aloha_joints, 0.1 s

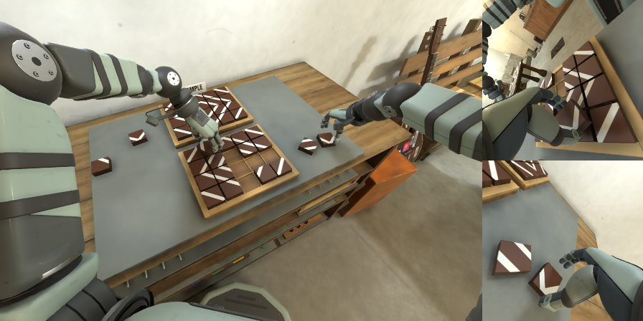R joints 118 29 48 74 35 -13 -55, 655 -197 57, -1 -1 -100, 94 35 -1, 65, tips 13 0 105, 20 78 105, 5 78 105, -8 34 55. L joints 138 16 1 87 -34 -54 -96, 515 180 83, 18 3 -98, 35 93 9, 45, tips 13 -9 105, 20 -67 106, 5 -67 105, -9 -36 48. Torso joints 636. Base. Camera 130 13 522, 61 11 -79, 17 -99 0
[2.402, 0.276, 0.017, 1.525, -0.593, -0.944, -1.678, 0.56, 0.013, -0.009, 0.105, 0.020, -0.067, 0.106, 0.005, -0.067, 0.105, -0.009, -0.036, 0.048, 2.065, 0.507, 0.832, 1.299, 0.611, -0.222, -0.966, 0.81, 0.013, 0.000, 0.105, 0.020, 0.078, 0.105, 0.005, 0.078, 0.105, -0.008, 0.034, 0.055, 0.636, 0.000, 0.000, 0.000]

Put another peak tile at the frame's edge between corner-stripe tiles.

[2.337, 0.162, 0.079, 1.416, -0.648, -1.073, -1.758, 0.37, 0.014, -0.026, 0.103, 0.020, -0.057, 0.105, 0.006, -0.057, 0.103, -0.009, -0.035, 0.048, 2.058, 0.510, 0.830, 1.303, 0.602, -0.209, -0.965, 0.80, 0.013, 0.000, 0.105, 0.020, 0.078, 0.105, 0.005, 0.078, 0.105, -0.008, 0.034, 0.055, 0.636, 0.000, 0.000, 0.000]
